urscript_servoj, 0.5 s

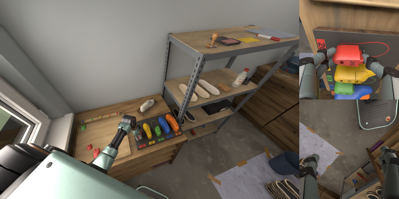R joints -45 8 132 0 -86 -76, 182 -280 937, 1 -10 -100, 15 98 -10, 126, tips 0 -75 146, 12 74 147, -12 74 147. L joints 1 6 89 16 -82 -140, 453 234 890, 13 -17 -98, 76 65 -1, 51, tips 0 34 145, 12 -35 147, -12 -33 146. Torso joints 917. Base. Camera 127 28 1680, 65 24 -72, 35 -94 0
servoj([-0.7853, 0.1463, 2.2953, 0.0035, -1.5048, -1.3181]) # right
rq_move(0) # right
set_thumb([0.000, -0.075, 0.146]) # right
set_index([0.012, 0.074, 0.147]) # right
set_middle([-0.012, 0.074, 0.147]) # right
servoj([0.0154, 0.1053, 1.5577, 0.2811, -1.4390, -2.4521]) # left
rq_move(152) # left
set_thumb([0.000, 0.034, 0.145]) # left
set_index([0.012, -0.035, 0.147]) # left
set_middle([-0.012, -0.033, 0.146]) # left
set_torso([0.917])
set_base([0.000, 0.000, 0.0000])

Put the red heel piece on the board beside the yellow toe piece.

servoj([0.0204, 0.1019, 1.5189, 0.2794, -1.4070, -2.4617]) # left
rq_move(182) # left
set_thumb([0.000, 0.013, 0.140]) # left
set_index([0.012, -0.018, 0.144]) # left
set_middle([-0.012, -0.018, 0.143]) # left
set_base([0.000, 0.000, 0.0001])
